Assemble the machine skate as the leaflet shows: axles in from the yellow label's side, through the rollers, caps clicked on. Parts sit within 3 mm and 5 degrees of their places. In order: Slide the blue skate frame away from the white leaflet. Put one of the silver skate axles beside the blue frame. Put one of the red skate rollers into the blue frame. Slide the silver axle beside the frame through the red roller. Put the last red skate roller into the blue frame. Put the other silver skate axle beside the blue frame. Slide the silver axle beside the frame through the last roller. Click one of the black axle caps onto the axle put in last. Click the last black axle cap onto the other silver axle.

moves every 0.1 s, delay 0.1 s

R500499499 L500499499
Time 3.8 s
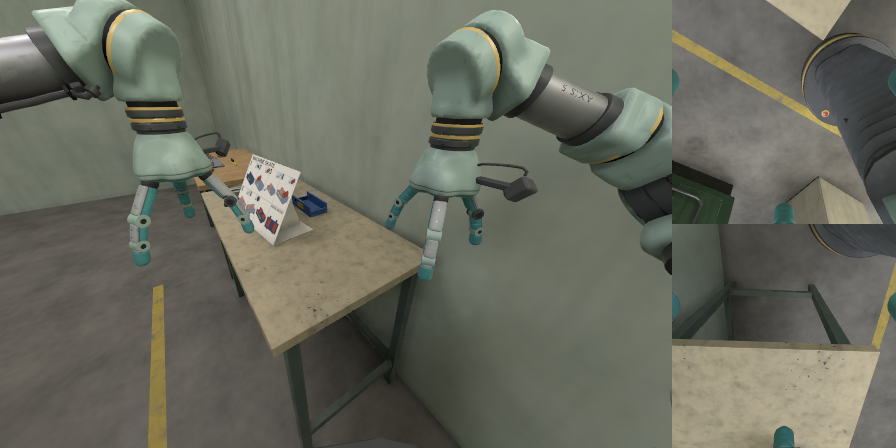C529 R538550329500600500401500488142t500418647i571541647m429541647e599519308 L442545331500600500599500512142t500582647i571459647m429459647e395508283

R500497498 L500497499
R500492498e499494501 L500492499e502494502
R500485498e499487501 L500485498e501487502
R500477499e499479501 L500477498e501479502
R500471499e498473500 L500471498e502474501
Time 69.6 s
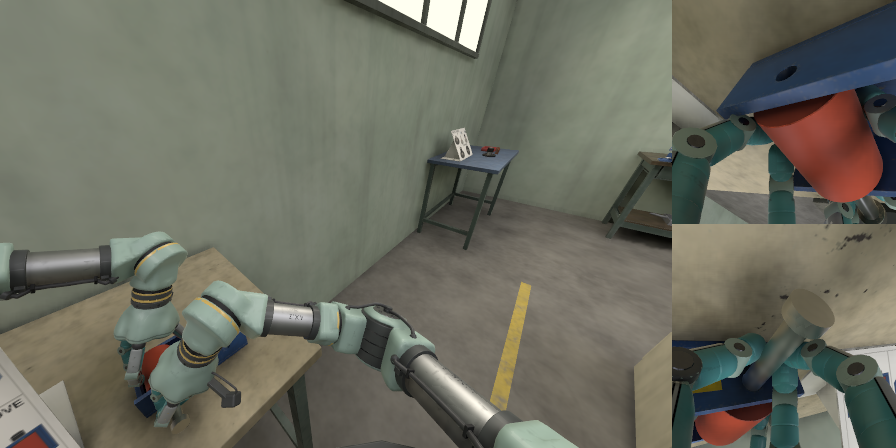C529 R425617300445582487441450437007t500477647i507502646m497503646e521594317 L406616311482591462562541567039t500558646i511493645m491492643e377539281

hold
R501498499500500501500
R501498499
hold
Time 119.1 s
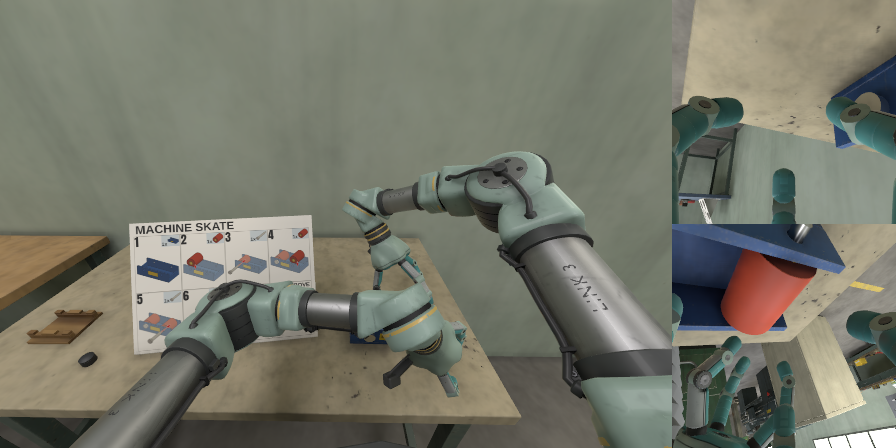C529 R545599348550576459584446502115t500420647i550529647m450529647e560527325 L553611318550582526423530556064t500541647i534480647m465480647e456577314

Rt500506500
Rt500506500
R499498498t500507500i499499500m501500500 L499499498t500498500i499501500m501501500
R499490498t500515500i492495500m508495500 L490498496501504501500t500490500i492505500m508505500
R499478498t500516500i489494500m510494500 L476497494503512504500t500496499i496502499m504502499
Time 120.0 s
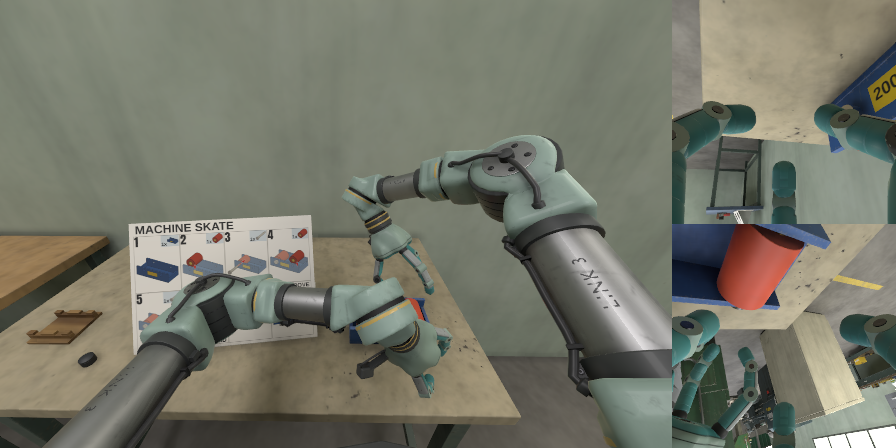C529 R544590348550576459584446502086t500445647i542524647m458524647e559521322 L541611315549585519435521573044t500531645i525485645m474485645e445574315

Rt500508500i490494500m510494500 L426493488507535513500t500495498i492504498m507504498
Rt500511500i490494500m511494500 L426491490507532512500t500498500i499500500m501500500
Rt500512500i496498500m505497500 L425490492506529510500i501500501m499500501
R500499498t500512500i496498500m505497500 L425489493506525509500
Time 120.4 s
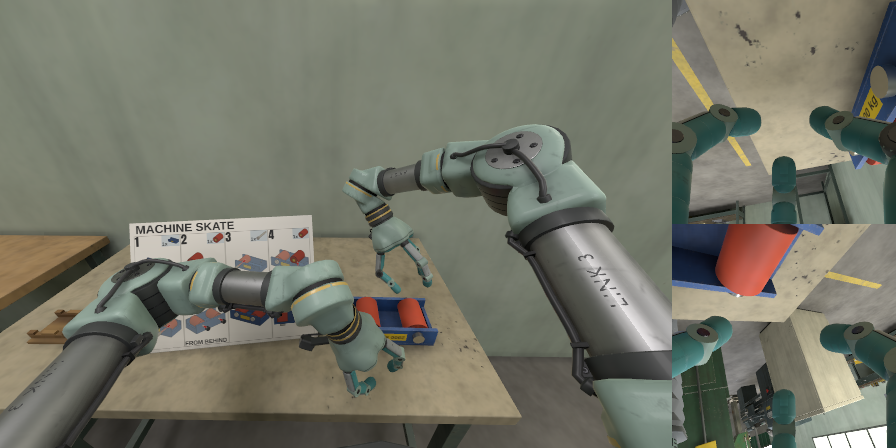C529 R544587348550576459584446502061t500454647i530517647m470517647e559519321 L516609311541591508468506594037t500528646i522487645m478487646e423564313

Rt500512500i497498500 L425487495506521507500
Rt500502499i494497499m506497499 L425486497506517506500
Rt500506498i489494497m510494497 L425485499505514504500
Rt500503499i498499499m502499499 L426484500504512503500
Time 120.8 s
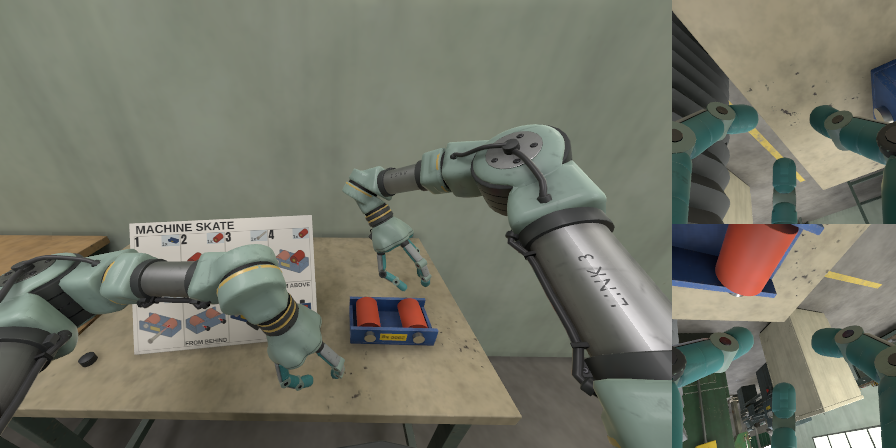C529 R545587348550576459584446502043t500467646i524514646m477514646e559519321 L486604310534594505496496600042t500529647i525486647m475486647e394555300

Rt500508499i495497498m505497498 L426483502505511503500
Rt500501501i505503502m494503502 L426483502505510503500
L426484503506510502500e452487440
L427484503506509502500e456491438
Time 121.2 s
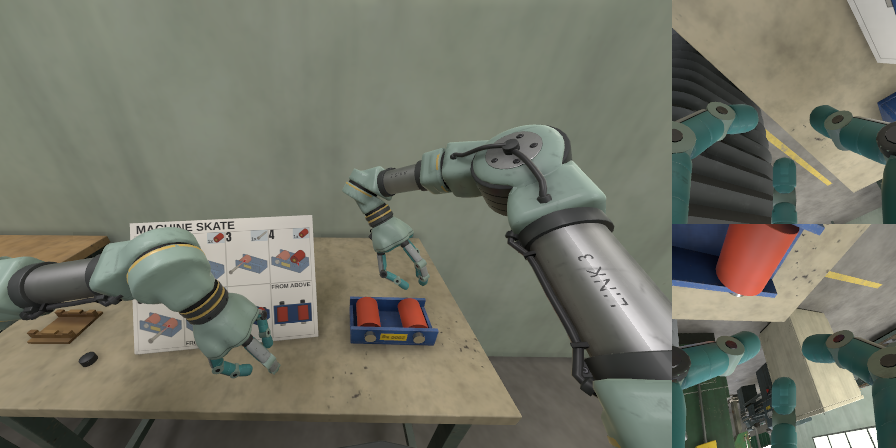C529 R545587348551576459584446502033t500473646i520512645m480511645e559519321 L463600310533594506508491599042t500529647i525486647m475486647e378552286

L427485505507508502500
L427485506508507501500
L427486508509507501500
L427486509510507501500
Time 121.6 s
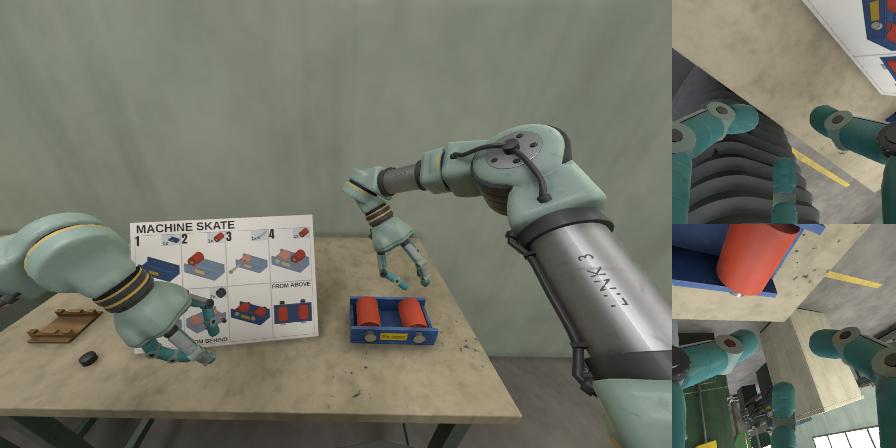C529 R545587348551576459584445502041t500471646i524514647m475514647e559519321 L434594313532594512519482596042t500529647i525486647m475486647e361550258

L427487511511506501500
L427487512512505500500
L427489512512504500500
L427489513513504499500
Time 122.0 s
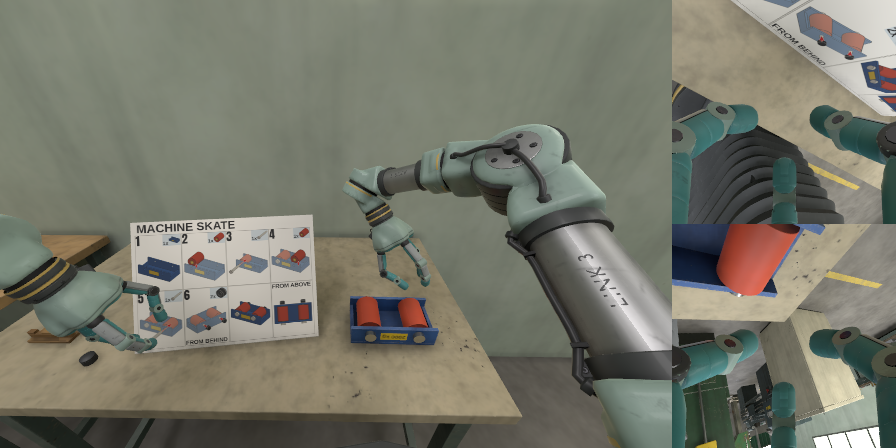C529 R545587348551576459584445502041t500471646i524514647m475514647e559519321 L411590316534592520525471592042t500529647i525486647m475486647e357552245

L428492515515504499500
L428494518517503499500
L429499521519501499500
L431503525522500498500
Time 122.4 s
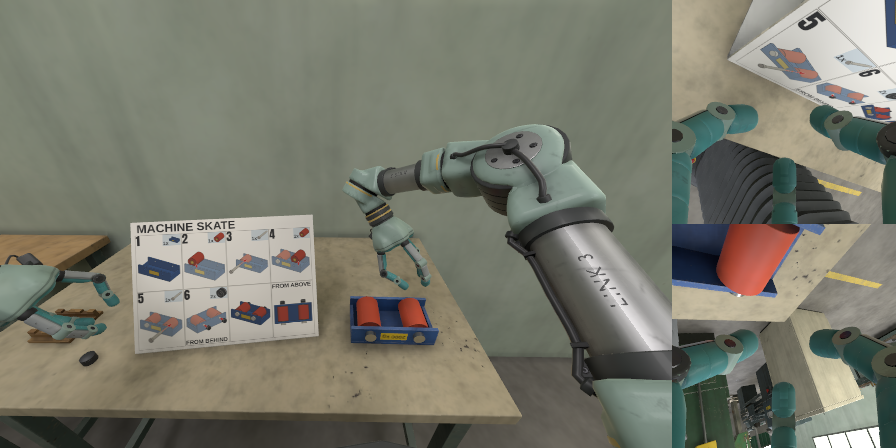C529 R545587348551576459584445502041t500471646i524514647m475514647e559519321 L385587322537587534528455585042t500529647i525486647m475486647e356554234

L434510529525498497500
L438516533529497497500
L442521535531495496500
L446523536531494496500
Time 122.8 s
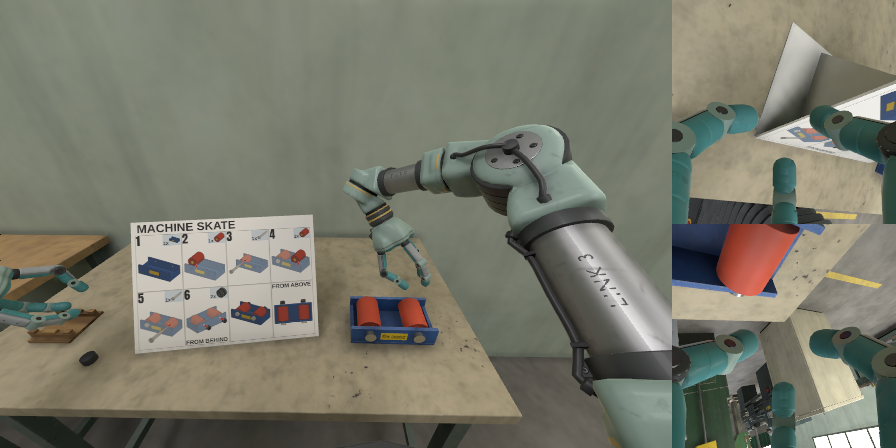C529 R545587348551576459584445502041t500471646i524514647m475514647e560519321 L362590333540572557526432569042t500529647i525486647m475486647e355557231

L454522533527493497500e502515521
L464518527522494498500e503515525
L478511517515496499500e503510519
L490505508508498499500
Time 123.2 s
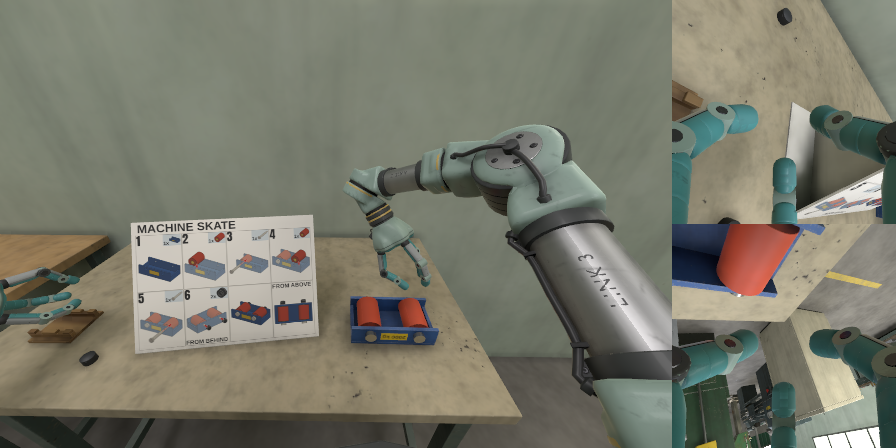C529 R545587348551576459584445502041t500471646i524514647m475514647e560519321 L344598345538548579518412544042t500529647i525486647m475486647e356562236

hold
L502498500
hold
hold
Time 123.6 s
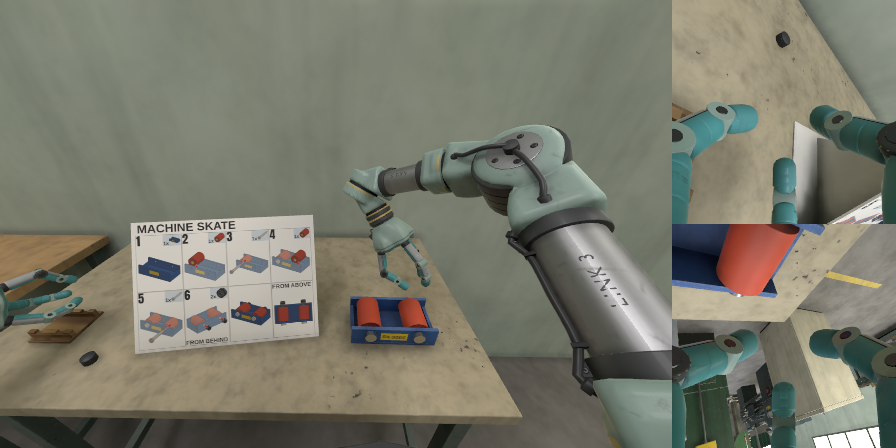C529 R545587348551576459584445502041t500471646i524514647m475514647e560519321 L341599347537542583517409538042t500529647i525486647m475486647e356563238

hold
hold
R503500499 L504497499
hold
L504497499
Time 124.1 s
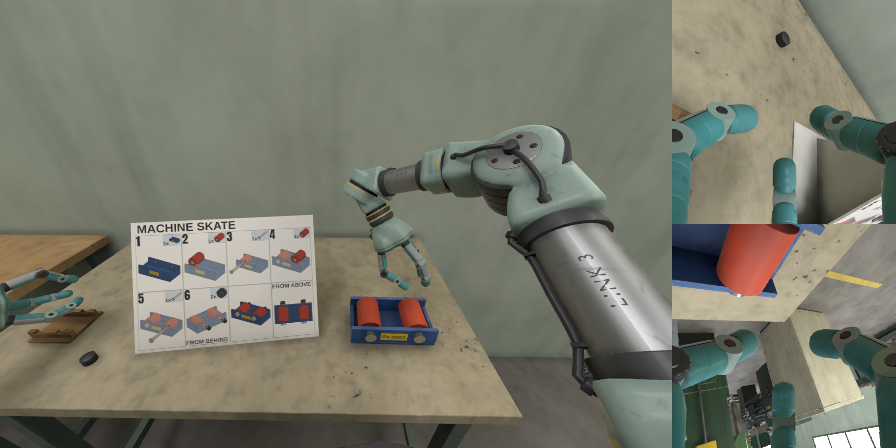C529 R545587348551576459584445502041t500471646i524514647m475514647e560519321 L341599348537542583517409539042t500529647i525486647m475486647e356563238

hold
hold
hold
B501501498
B504509489
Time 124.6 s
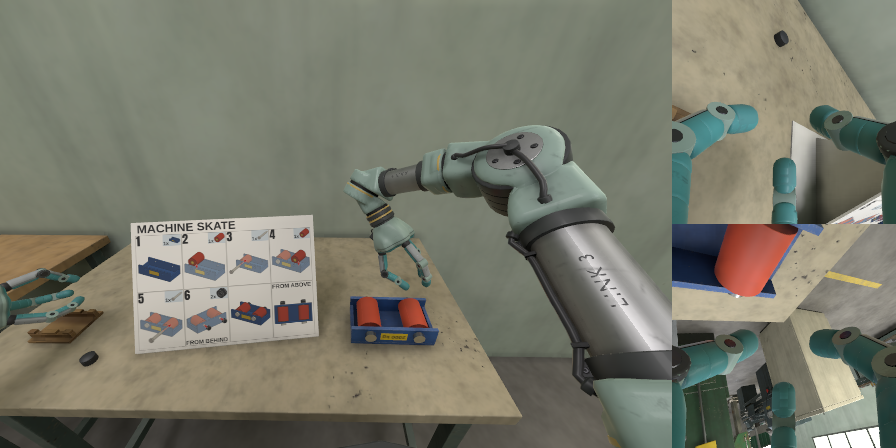C529 R545587348551576459584445502041t500471646i524514647m475514647e560519321 L342599348537542583517409539042t500529647i525486647m475486647e356563238

B511523473
B518536457
B522543447
B523545444
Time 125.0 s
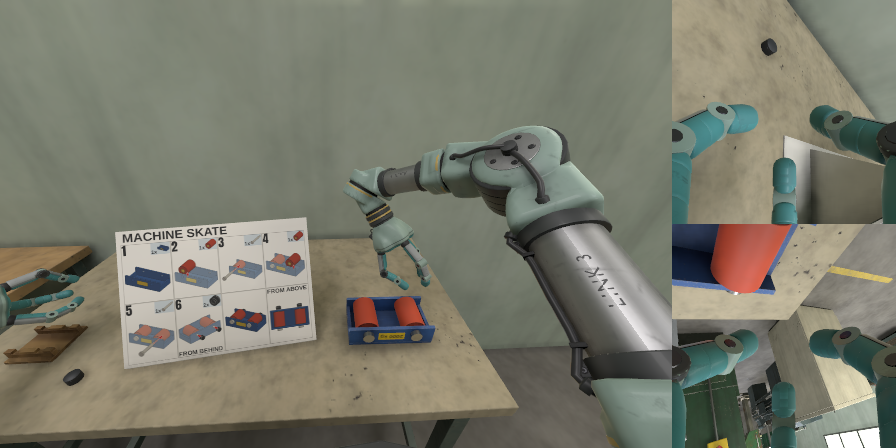C529 R545587349550576459584446502041t500471646i524514647m475514647e557520322 L341598348537542583517409538042t500529647i525486647m475486647e352564244

B521541449
B516532461
B509517479
hold
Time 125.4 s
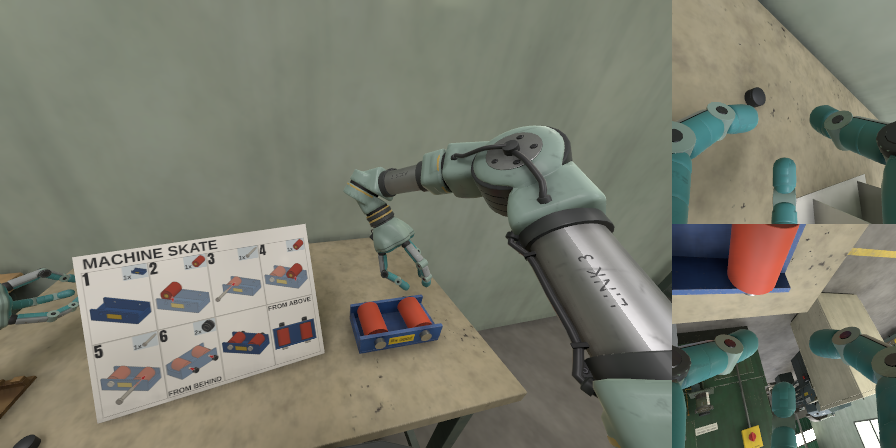C529 R546587348551576459583445503041t500471646i524514647m475514647e563519321 L343600348537542583516409539042t500529647i525486647m475486647e358563237

hold
hold
hold
hold
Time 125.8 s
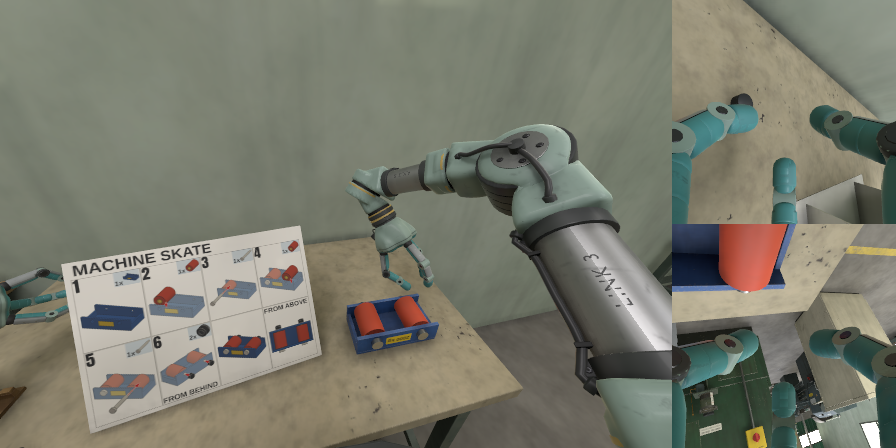C529 R546587348550576459584446502041t500471646i524514647m475514647e560519322 L342598347537542583517409538042t500529647i525486647m475486647e355563238

hold
hold
hold
hold
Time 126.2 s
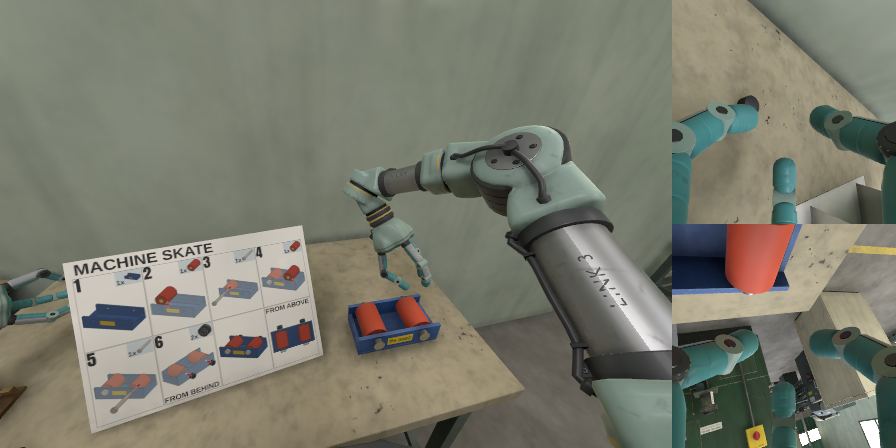C529 R546587348551576459584445502041t500471646i524514647m475514647e560519321 L342599348537542583517409539042t500529647i525486647m475486647e357563238

hold
hold
hold
Rt500505500i495497500m505497500 L502511499
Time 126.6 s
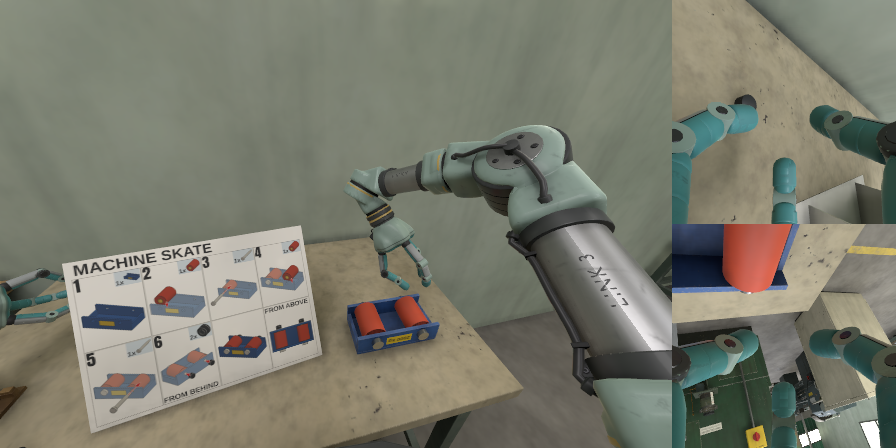C529 R545587348551576459584446502041t500471646i524514647m475514647e560519322 L342599348537542583517409539042t500529647i525486647m475486647e356563238

L503522499
Rt500505500i495497500m505497500 L503529499
Rt500505500i495497500m505497500 L502527499
Rt500505500i495497500m505497500 L501517499
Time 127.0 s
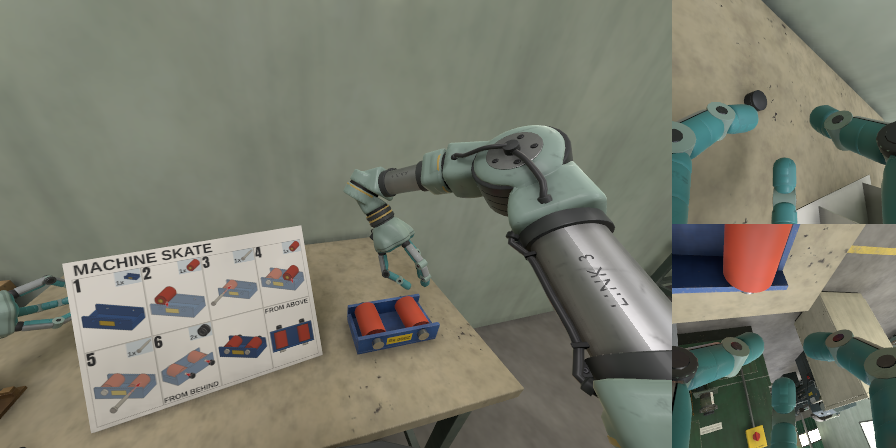C529 R545587348551576459584445502031t500476646i520512647m479512647e560519322 L342605348537542583517409538042t500529647i525486647m475486647e356566239

Rt500505500i495497500m505497500
Rt500505500i495497499m505497499
Rt500505500i495497499m505497499 L502498499
Rt500505500i495497500m505497500
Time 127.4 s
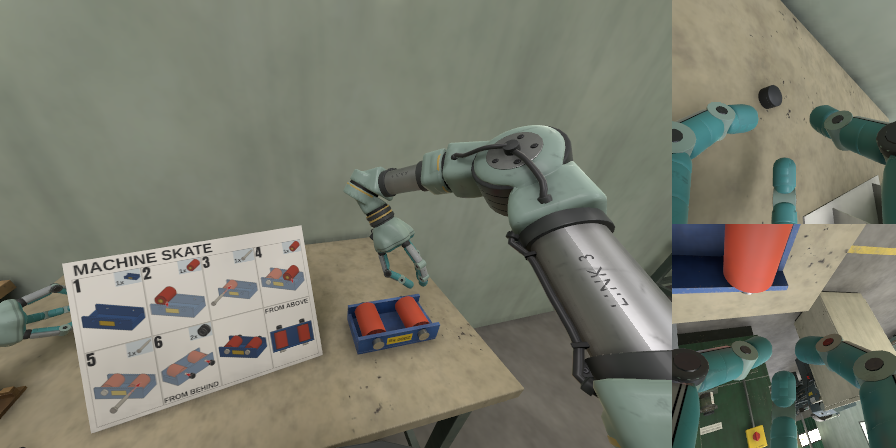C529 R545587348551576459584445502018t500483646i514508647m485508647e560519321 L342610348537542583517409538042t500529647i525486647m475486647e357567240

Rt500505500m504498500
Rt500505500i496498500m504498500
Rt500505500i495497500m505498500
Rt500505500m504498500 L502499500
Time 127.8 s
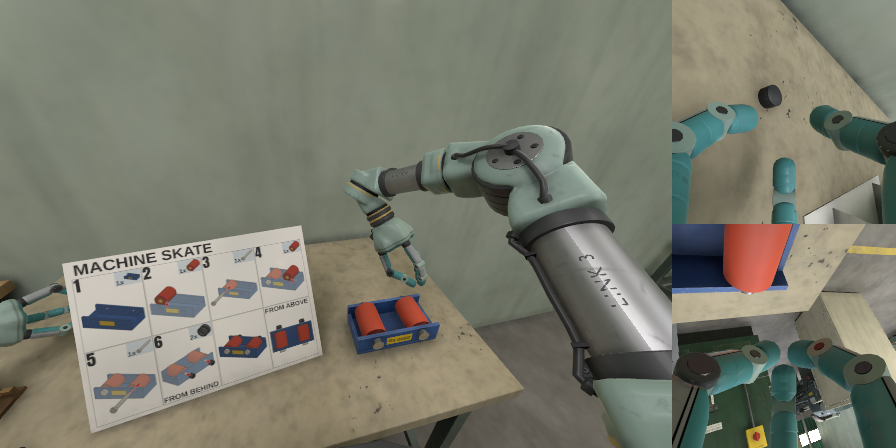C529 R545587348551576459584445502007t500489647i510506647m490506647e560519321 L342610348537542583517409539042t500529647i525486647m475486647e357567240

Rt500505500i495497500m505497500 L506504507
Rt500502499i497498498m503498498 L510510516
Rt500504498i493496497m506496497 L515516526
Rt500505497i493496496m507496496 L518519531
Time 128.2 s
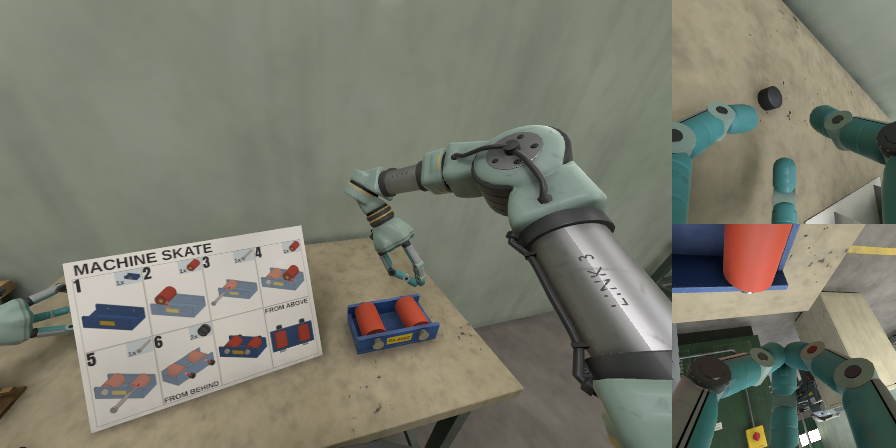C529 R545587348551576459584445502000t500492647i507504648m493504648e560519322 L343612350537542583517409538042t500529647i525486647m475486647e357569243

Rt500505498 L519519533
Rm506497497 L517516531
L513512525
L510508518
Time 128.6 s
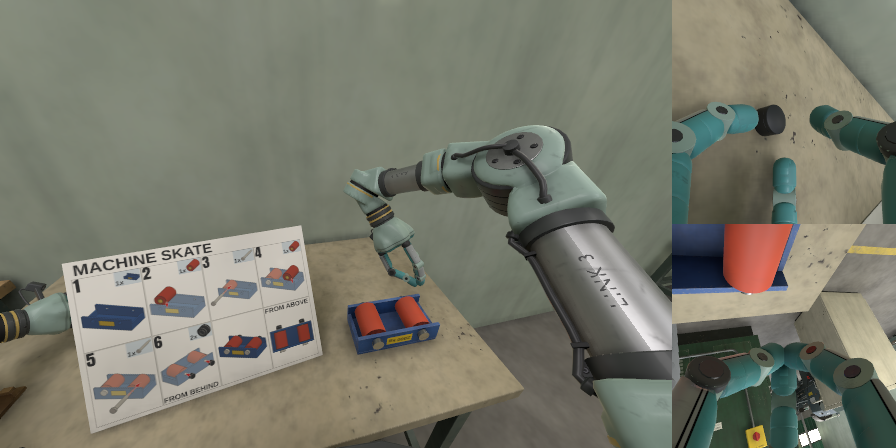C529 R545587348551576459584445502000t500493647i506504647m493504647e560519321 L349619361537542583517409538042t500529647i525486647m475486647e361574253

L507504510
hold
hold
hold
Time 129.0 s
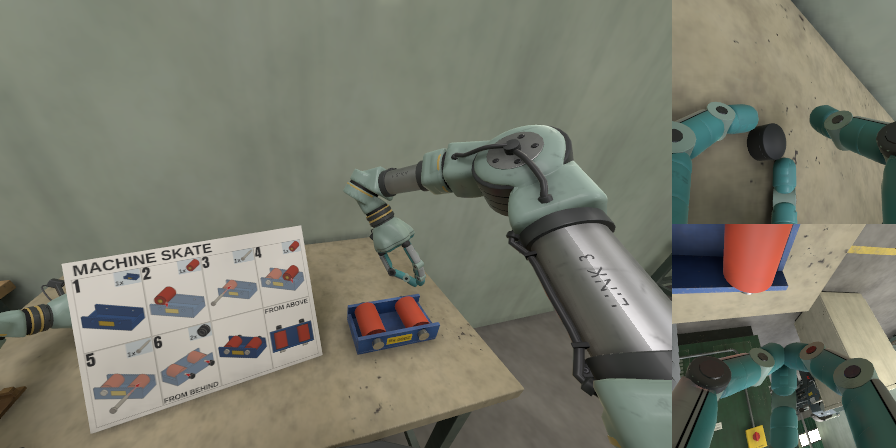C529 R545587348551576459584445502000t500493647i506504647m493504647e560519321 L351622367537542583517409539042t500529647i525486647m475486647e363576258

hold
hold
Rt500504498i494497497 L501498499
hold
L501498498
L501498498
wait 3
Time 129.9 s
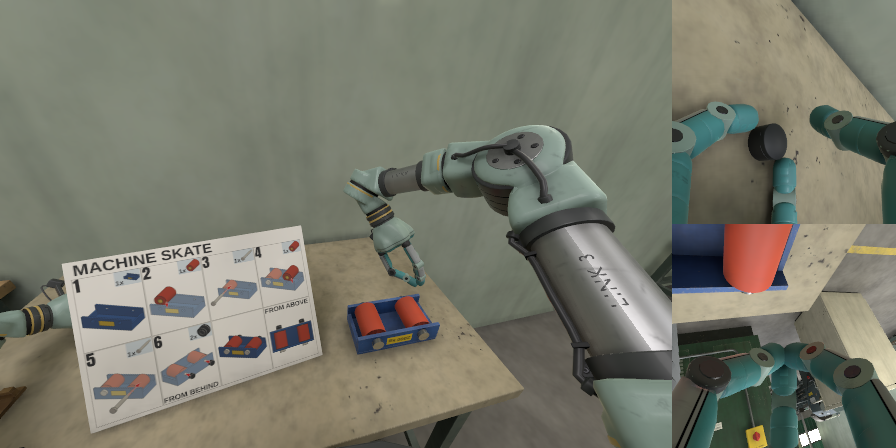C529 R545587348551576459584445502000t500493647i506504648m493504647e560519321 L351622367537542583517409539042t500529647i525486647m475486647e363576258

L502499499t500495500i495502500m505503500
hold
L502500499t500495500i495502500m506503500
Rm505496497 L502500499t500495500i495503500m506503500
Lt500495500i495503500m506503500
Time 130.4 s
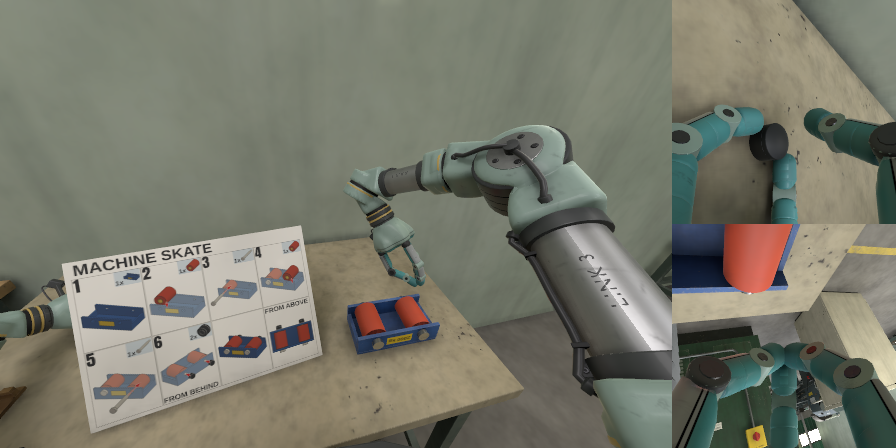C529 R545587348551576459584445502000t500493647i506504648m493504647e560519321 L351622367537542583517409539032t500524647i521488647m479489647e363576258

Lt500495500i499500500m501500500
Lt500495500m501500499
L502498499t500495500
Lt500495500
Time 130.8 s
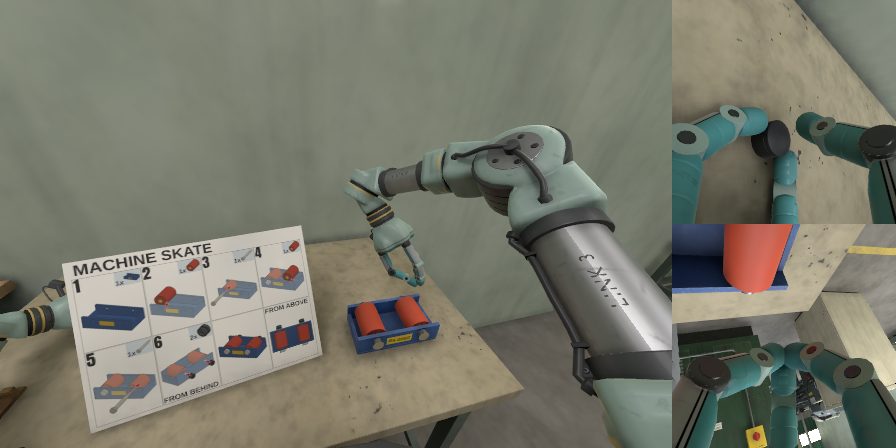C529 R545587348551576459584445502000t500493647i506504648m493504647e560519321 L351622367537542583517409539025t500517647i520490647m481490648e363576259

Lt500495500
Rm505497497 Lt500495500
Lt500495500
Ri495497497 Lt500495500
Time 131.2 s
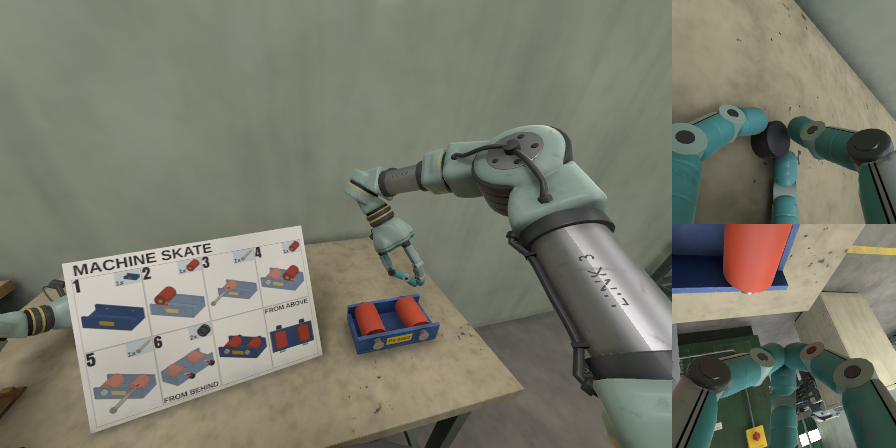C529 R545587348551576459584445502000t500493647i506504648m493504647e560519321 L351622367537542583517409539021t500511647i520490647m481490647e363576259

Rt500503498 Lt500495500
Lt500497498i493502497m506503497
Ri495498497 Lt500493495i487506494m513506494
Lt500489493i481510491m518510491
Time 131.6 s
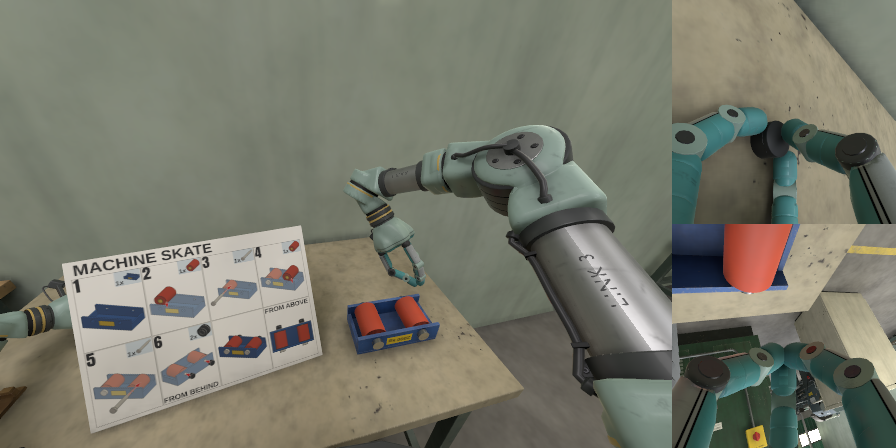C529 R545587348551576459584445502000t500492647i506504647m493504647e560519321 L351622367537542583517409538018t500507647i520490647m481490647e363576259

hold
Lt500490494i483508492m517508491
hold
hold
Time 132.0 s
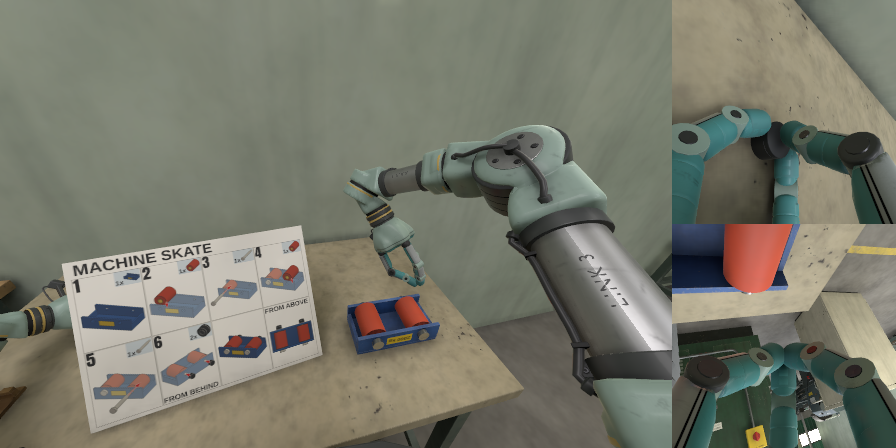C529 R545587348551576459584445502000t500492647i506504647m493504647e560519321 L351622367537542583517409539014t500506646i518491646m482492646e363576259

R490502491505501503500 L502483499
R477505482511502507500 L504467498499500500500
R462509471516504511500t500504498 L513449496495501499500
R453511465519505513500 L524440492490502498500
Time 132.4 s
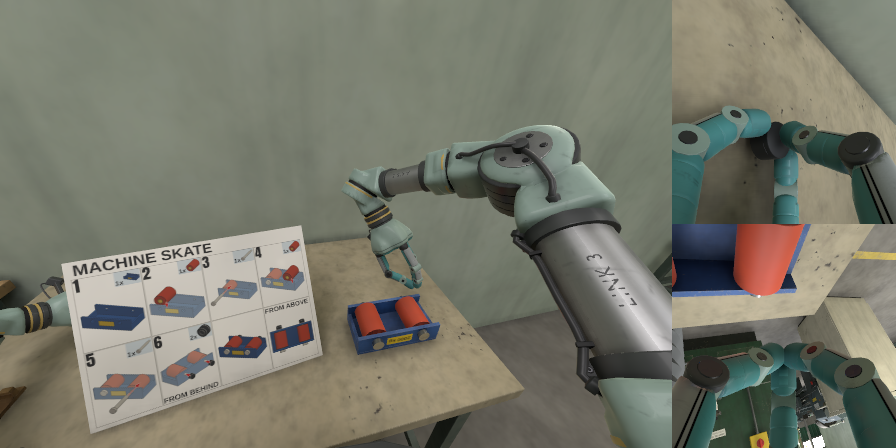C529 R542588346548579463585448499000t500492647i506504647m493504647e563519321 L352618367537542583517409539014t500506645i518491646m482492646e362574257

R447513461519506514500e512511503 L534435490486502497500e493453491
R444514460518506513500e503521508 L539434489483502496500
R442515460517506513500e493525511 L543435489481501496500
R442516460517505514500 L545436488481501496500
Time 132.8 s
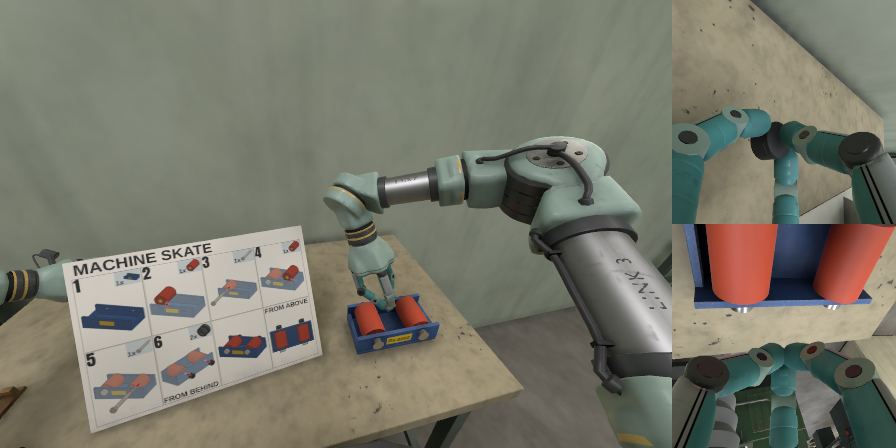C529 R524593334533592480592463484000t500492647i506504647m493504647e569523322 L361598364540552575515415551014t500506645i518491646m482492646e359559253

R442515461516505514500 L549438488481501496500
R443515460516506515500 L552441486481501496500
R445514461516507516500 L555445485480501497500t500491495m518507491
R449514463516507517500 L558448485480501498500
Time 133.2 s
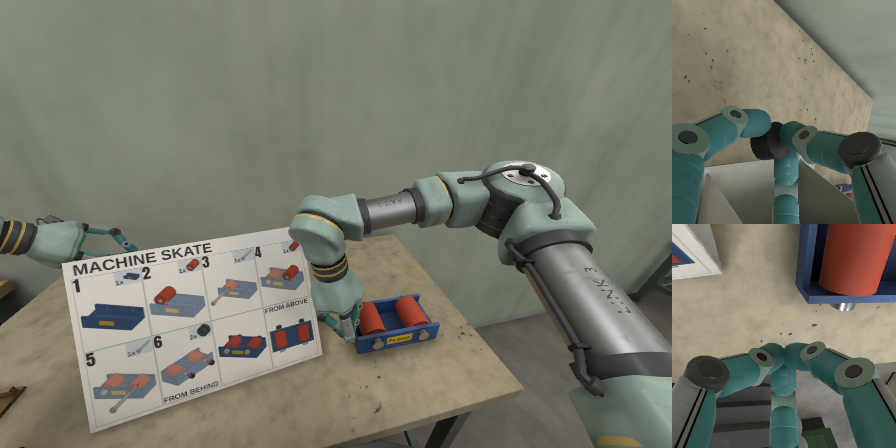C529 R502599321517598498595483473000t500492647i506504647m493504647e562531326 L378577360544566561511428569014t500506645i518491646m483492646e361545254

R459511469514506515500 L562452485480501498500
R470508477511504512500 L565456484481500498500
R483504487 L567460483480500498500e525460524
R493501494503501504500 L568463483480500499500
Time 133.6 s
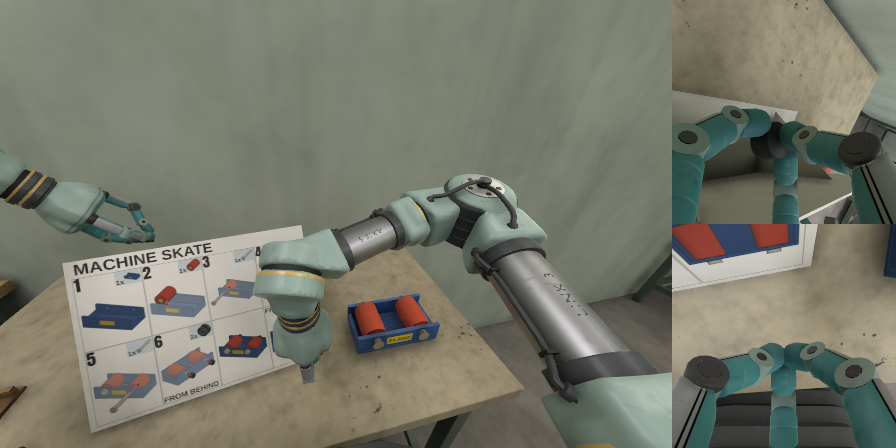C529 R486604310500599515594505465000t500492647i506504647m493504647e551536328 L399560354546577544510446584014t500506645i518492646m483491646e366532260

L569466483479500500500
L570469483479499500500
R502499499 L572473482479499501500
L573477481479499501500i482507491m518507491
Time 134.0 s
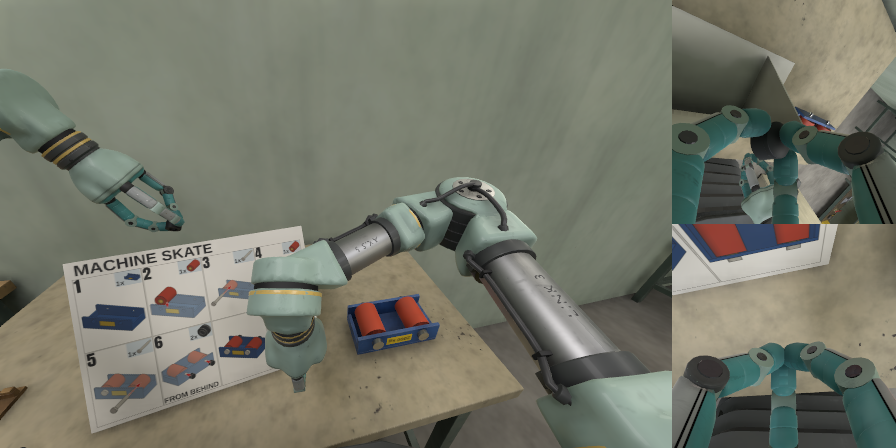C529 R484605309497598517593509465000t500492647i506504647m493504647e549537328 L422549348547585524509469595014t500506645i518492646m483491646e377519269

L574484481478499502500
L575491481476498502500
R501499499 L575503482475498504500e554485536
L573514482474498505500e556493538
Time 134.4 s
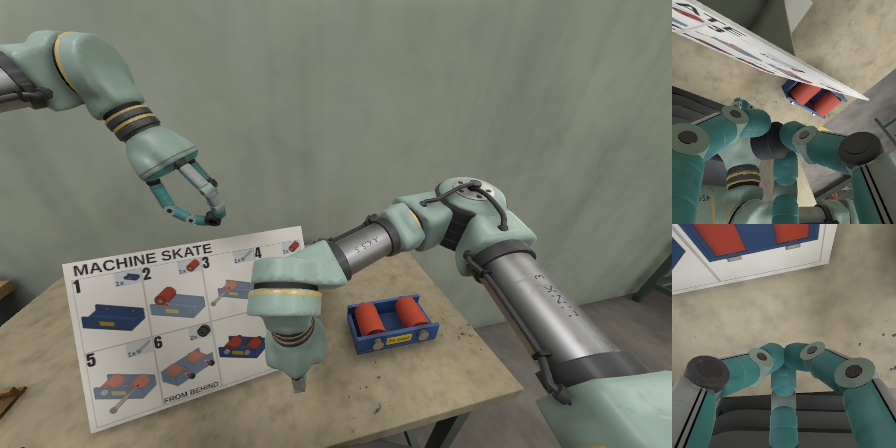C529 R484605309497598517593509465000t500492647i506504647m493504647e549537328 L447543342545589501507495600014t500506645i518491646m483491646e392509280

L568524483474498506500e554502538
L561530485475498506500e550511538
L549528487479498505500e542514532
L536522490485499503500e532513524
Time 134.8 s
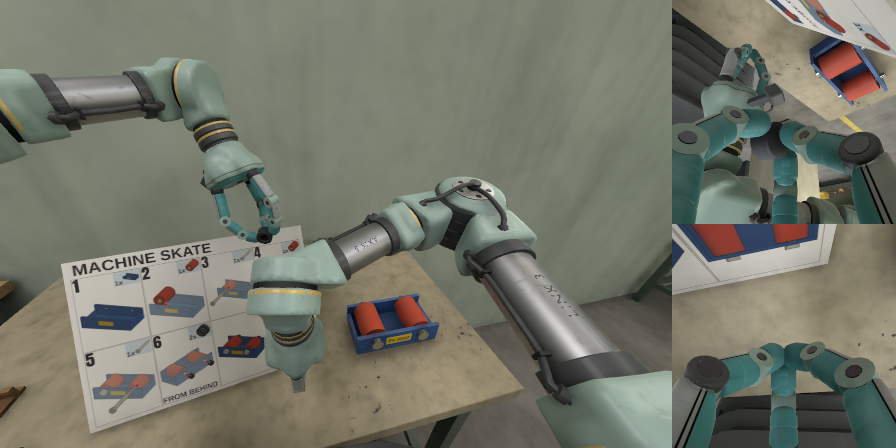C529 R484604309497598517593509465000t500492647i506504647m493504647e548536327 L471550335539588474504527596014t500506645i518491646m483491646e410508292

L521512493491499502500
hold
hold
hold
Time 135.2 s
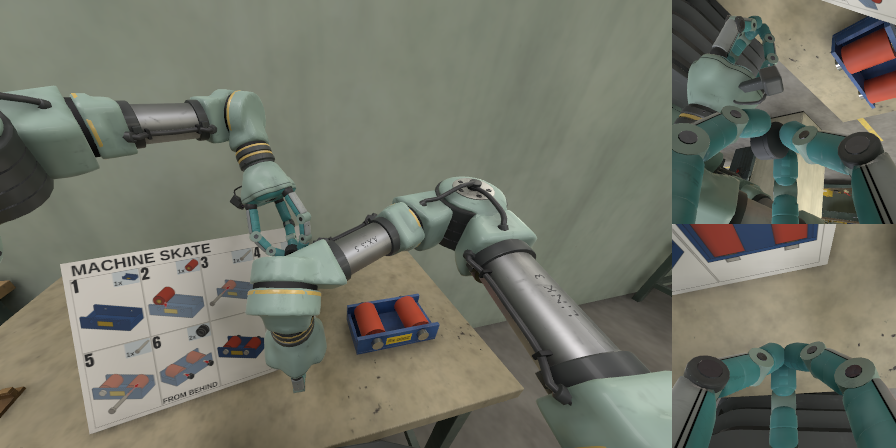C529 R484604309497598517593509465000t500492647i506504647m493504647e548536327 L481556333537585462501541591014t500506645i518491646m483491646e418510298

hold
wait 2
L500500499
hold
Lt500492496i482506491
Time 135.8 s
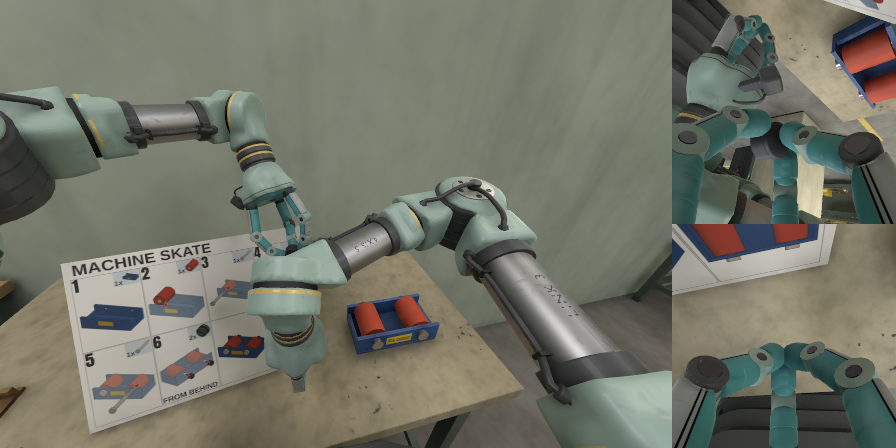C529 R484604309497598517593509465000t500492647i506504647m493504647e548536327 L481556333537585462502541591014t500506645i518491646m483491646e418510298

hold
hold
B500497500
B501489501
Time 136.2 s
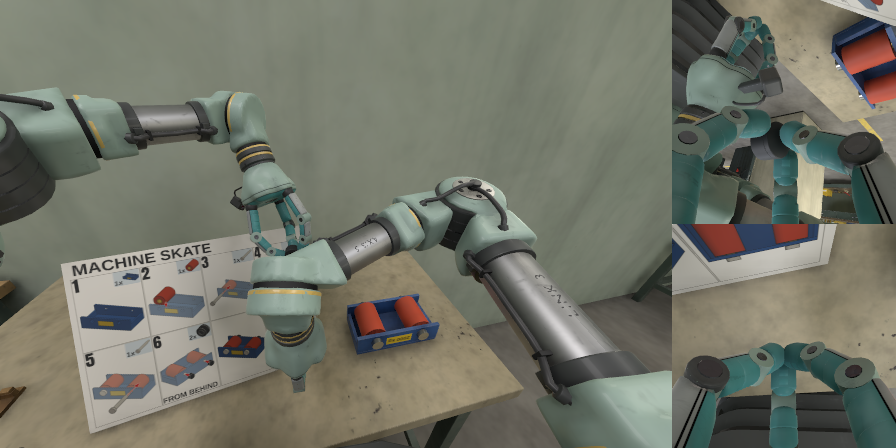C529 R484604309497598517593509465000t500492647i506504647m493504647e549536327 L480556333537585462502541591014t500506646i518491646m483492646e418511298

B502478503
B503466504
B503455504
B504446505
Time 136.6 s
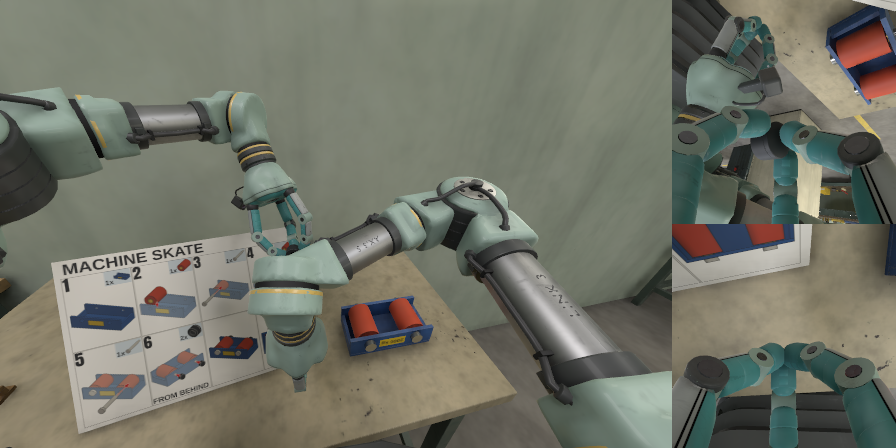C529 R485604309497598517593509465000t500492647i506504647m493504647e551536328 L481556333537585462502540591014t500506646i518491646m483492646e421511299

B505440506
B505436507
B505434507
Lm519506491 B505435507
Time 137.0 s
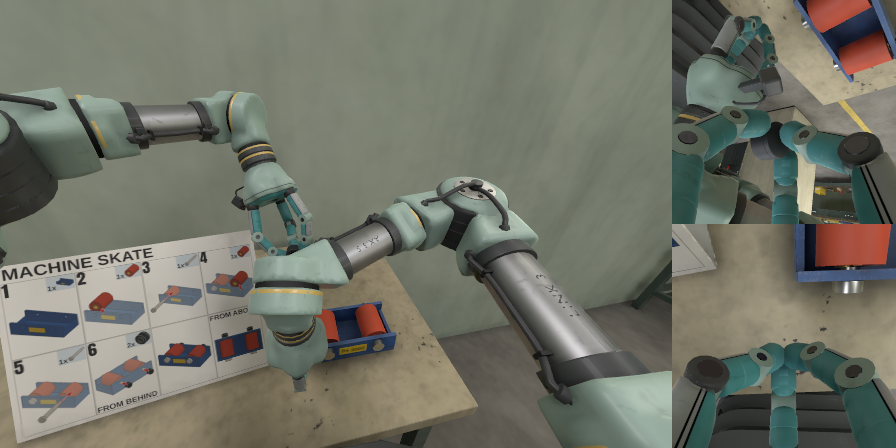C529 R484604309497598517593509465000t500492647i506504647m493504647e548536328 L481556333537585462502541591014t500506646i518491646m483492646e418511298

B505438507
B505442506
B504449505
B503458504
